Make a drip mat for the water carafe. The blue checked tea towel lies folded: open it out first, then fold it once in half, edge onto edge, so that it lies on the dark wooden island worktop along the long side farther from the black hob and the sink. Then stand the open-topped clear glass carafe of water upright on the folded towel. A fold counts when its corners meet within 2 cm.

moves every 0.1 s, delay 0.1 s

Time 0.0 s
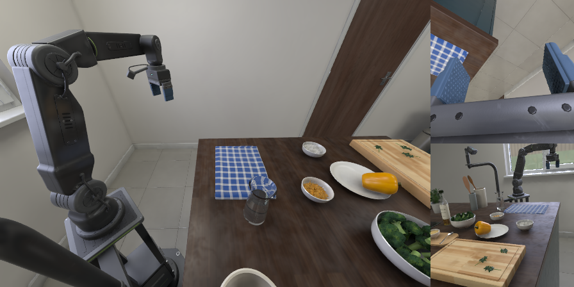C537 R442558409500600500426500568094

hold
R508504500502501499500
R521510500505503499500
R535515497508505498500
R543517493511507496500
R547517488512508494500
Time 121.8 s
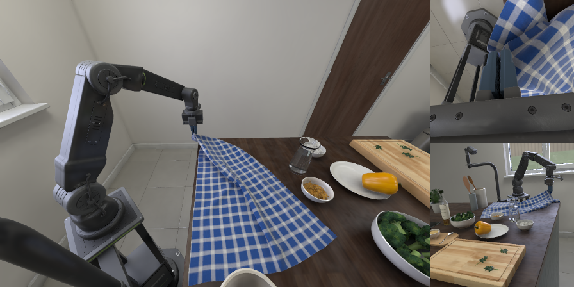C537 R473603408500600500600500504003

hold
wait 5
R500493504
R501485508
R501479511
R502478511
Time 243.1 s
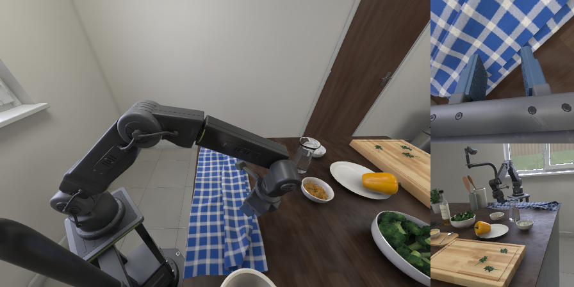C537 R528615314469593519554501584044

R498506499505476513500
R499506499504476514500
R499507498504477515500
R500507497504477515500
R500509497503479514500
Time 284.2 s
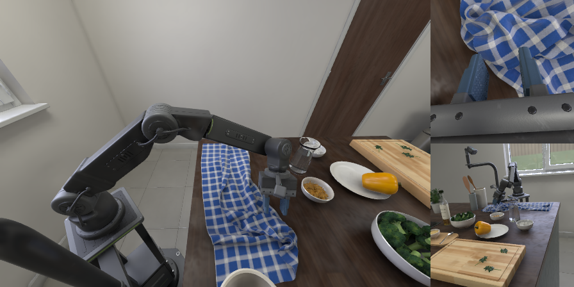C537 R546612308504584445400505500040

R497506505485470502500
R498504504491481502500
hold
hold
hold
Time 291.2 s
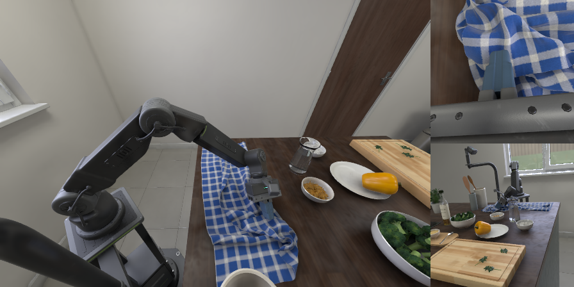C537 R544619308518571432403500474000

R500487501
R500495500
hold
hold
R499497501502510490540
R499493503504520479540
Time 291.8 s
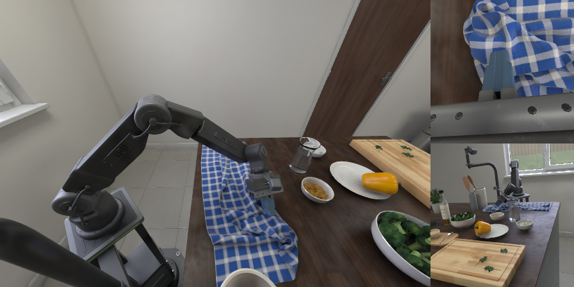C537 R544615308518571432402505479000

R499491504504525474540
R499493504504526473540
R498494504504526473540
R498496504505525474535
R498498503505525474500
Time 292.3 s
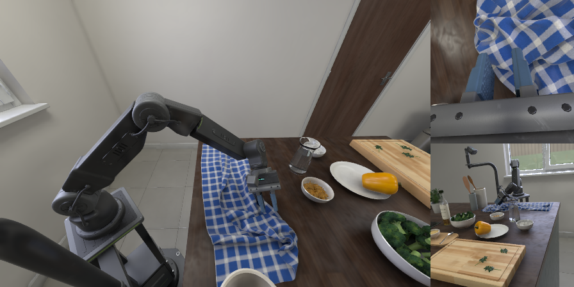C537 R543612310519568429413546520035

R498500503505526473500
R498502503504526473500
R499504504505525474500
R499506504505525474500
R498506503504524476500
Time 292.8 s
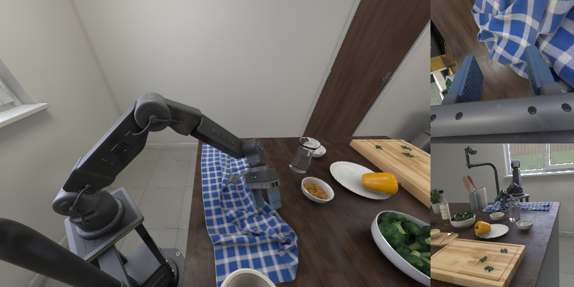C537 R543612311518565426461573556056

R498504502503515484500
R499502501501506494500
R500501500500501499500
hold
hold
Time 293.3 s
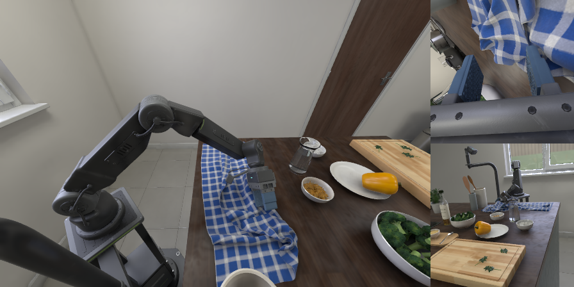C537 R542614312517564425486577563056

R501502498512500503496
R502505496523500505500
R503504494528500505500
R502505495528500506500
R502504496528500506500
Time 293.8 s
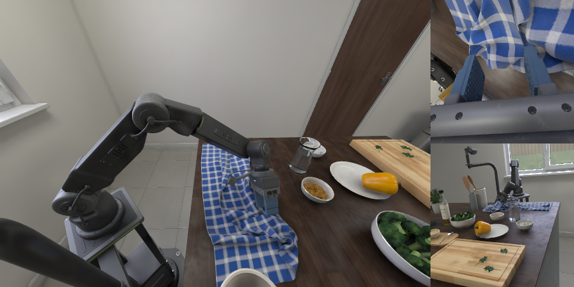C537 R543616310511585449482552583052

R502505497528500506500
R502505497529500506500
R501507498527500505500
R501513499517500503500
R501520498
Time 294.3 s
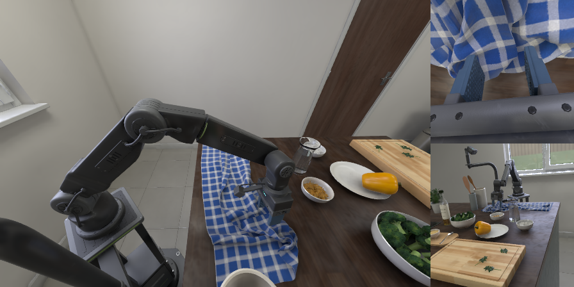C537 R544619309502600495479506598052

R500520498
R499514499
R500508500
R500503501500500500490
R500500501500500500490
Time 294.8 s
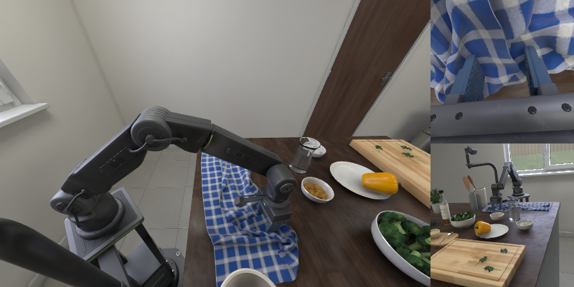C537 R544626308501600497479503598052

R500500500500500500490
R500500500500500500490
R500500500500500500490
R500500500500500500490
R500500500500500500490
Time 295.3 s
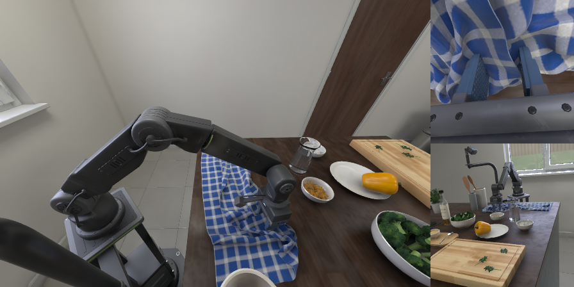C537 R544626308501600497479503598032

R500500500500500500490
R500500500500500500490
R500500500500500500490
hold
R500500500500500500490
R500501500500500500490
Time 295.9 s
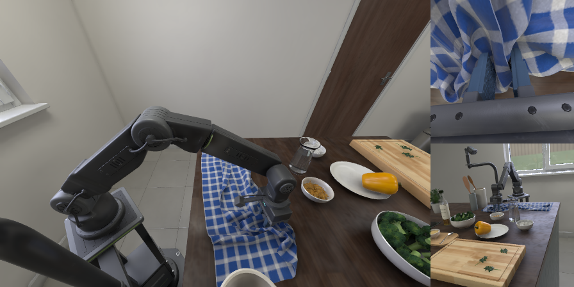C537 R544626308501600497479503598018

R500501500500500500493
R500501500500500500493
R499501500500500501495
R499501500500500501495
R500497500
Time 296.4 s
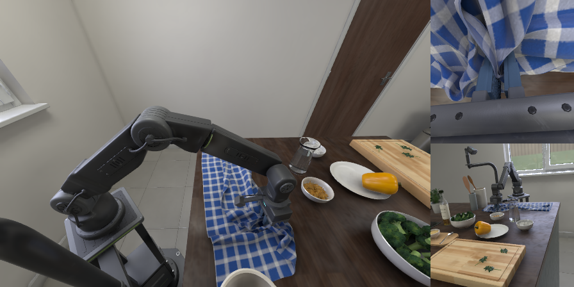C537 R544626308501600497479503598005

R500492500
R500485500
R500482500500500499490
R500487500
R500495500500500500500
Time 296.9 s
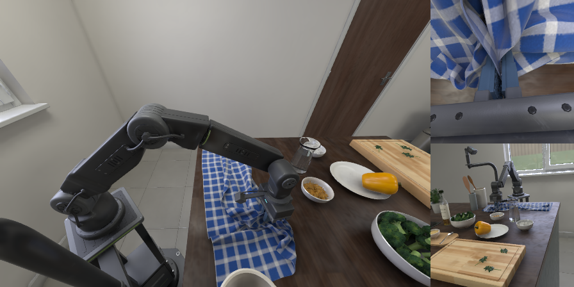C537 R544620308501600497479503598005

hold
hold
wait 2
R500506500
R500510500500500500519
R500509500
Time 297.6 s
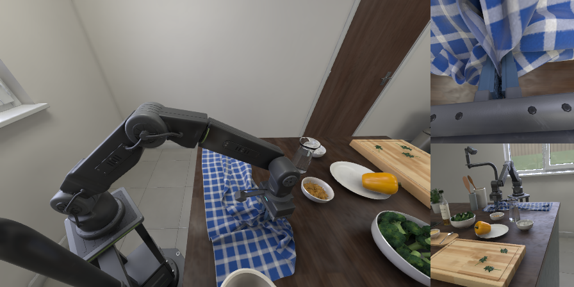C537 R544621308501600497479503598005

hold
hold
hold
hold
hold
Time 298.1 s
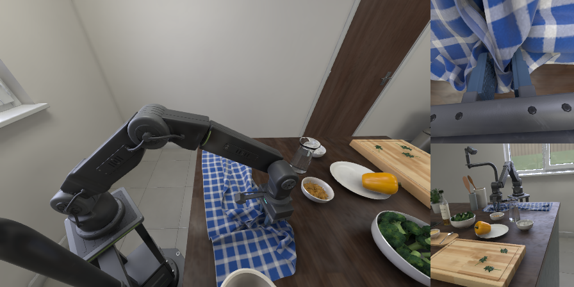C537 R544622308501600497479503598024

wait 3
R501494501
R502490501500500500476
R502491501
hold
hold
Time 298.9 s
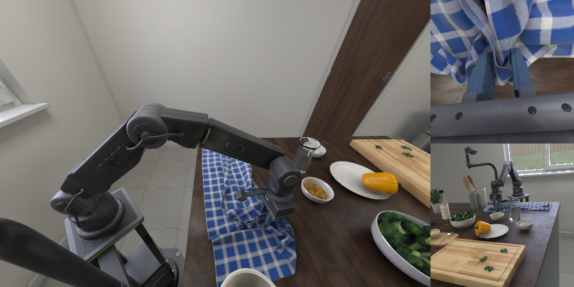C537 R545619309501600497479503598020

hold
hold
hold
hold
R500499500
R500495500
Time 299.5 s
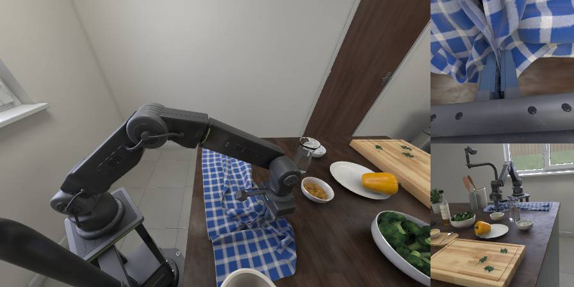C537 R545619309501600497479503598003

R500490500
R500486500
R500484500
R500489500
hold
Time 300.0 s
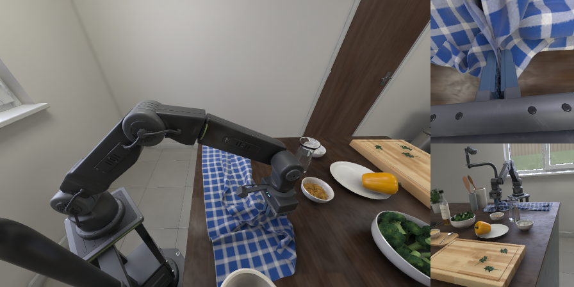C537 R544613309501600497479503598003

hold
R500500500
hold
R500495498501505500500
R501488495502513500500
R503482491502520500500
R505482489502524500500
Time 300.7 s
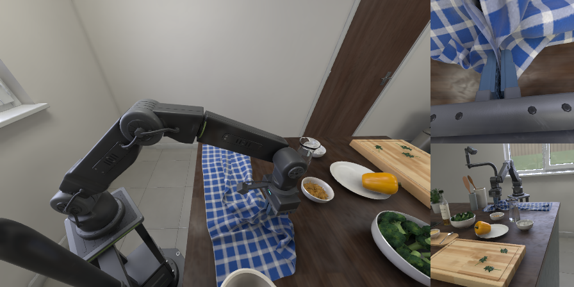C537 R545608307501600499495501600003

R506485488502526500500
R507488488501526500500
R509489487500527500500
R510490486500527500500
R509491487500525500500
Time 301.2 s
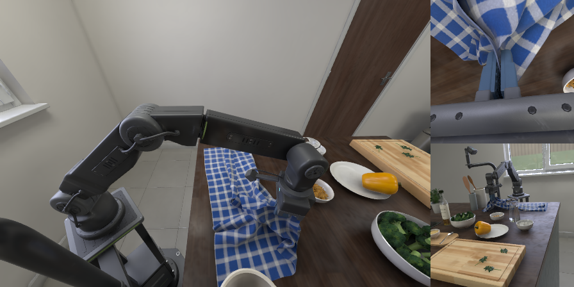C537 R549602301501600500537500593003

R508491489500522500500
R506494492500516500500
R503497496500508500500
hold
hold
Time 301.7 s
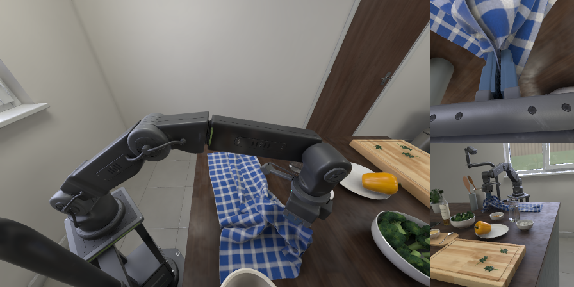C537 R552599297500600500561500579003

hold
hold
hold
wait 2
R502507504500498500500
R504515507500495500500
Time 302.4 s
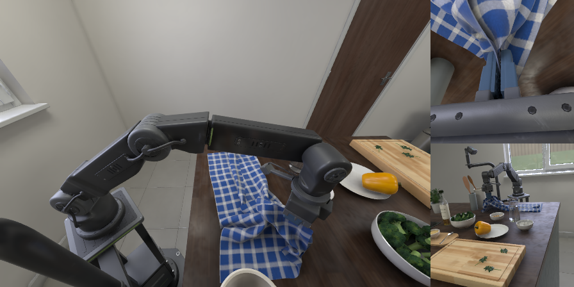C537 R552601298500600500559500580003

R505523509500492500500
R505525509500491500500
R505528509500491500500
R504528508500493500500
R502526505500496500500
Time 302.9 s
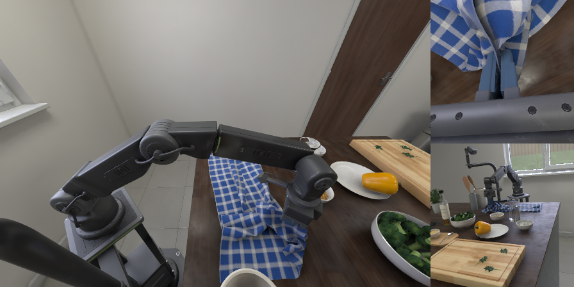C537 R554613302500600500548500588003

R501522503
R501517501
R500512500500500500515
R500507500
hold
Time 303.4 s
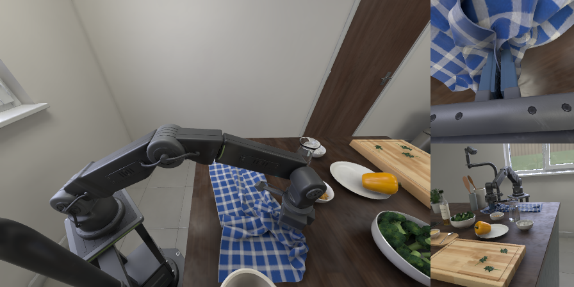C537 R555621303500600500547500588003

hold
hold
hold
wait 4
R506499497500500500506
R511498494
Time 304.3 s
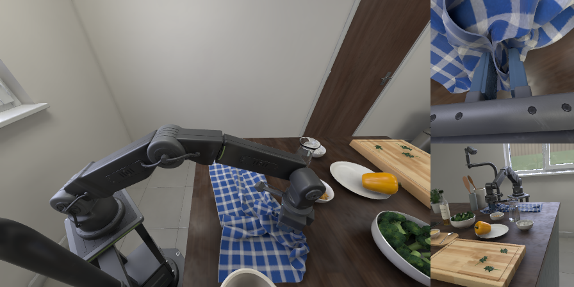C537 R555621303500600500547500588018

R513498492
R513498493
R512499493
R509499495
R505500497
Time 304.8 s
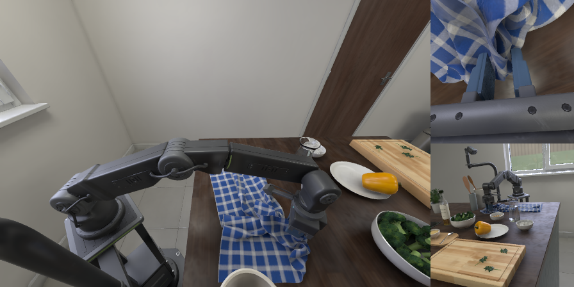C537 R561620299500600500547500588024

R502500499
hold
hold
R499502502
R499505503500500500490
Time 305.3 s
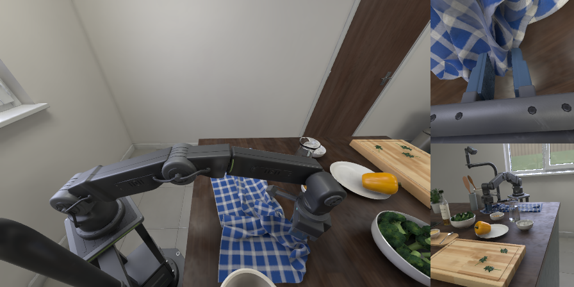C537 R562621299500600500547500588024

R499504503500500500490
R500502501500500500490
R500500500
R500500500500500500493
R500500500500500500493
R500500500500500500493
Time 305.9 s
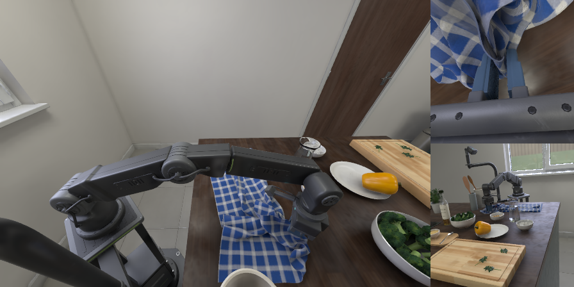C537 R562622300500600500547500588014

hold
hold
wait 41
R500499500
R499494500
R497488501
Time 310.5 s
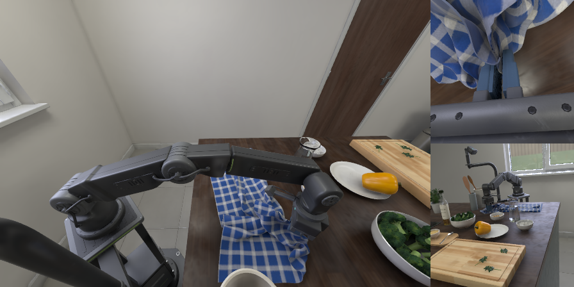C537 R562621300500600500547500588007

R496481502
R496478503
R497485502
R498494501
hold
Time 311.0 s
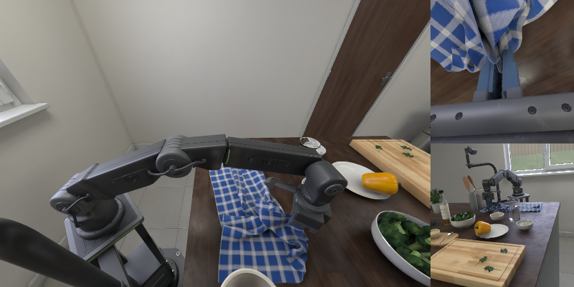C537 R560613300500600500547500588007

hold
hold
R496494499500506500500
R491488499500513500500
R487482498500518500500
R485480498500521500500
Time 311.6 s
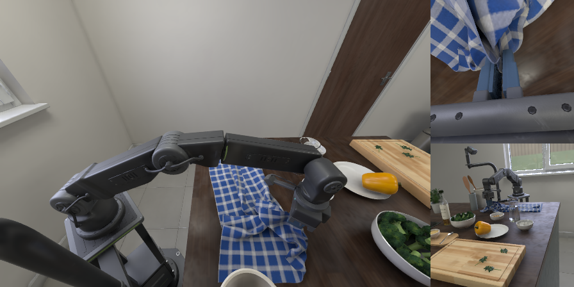C537 R558610300500600500557500582007

R484478498500522500500
R484478498500522500500
R485480498500521500500
R486482498500519500500
R489486499500515500500
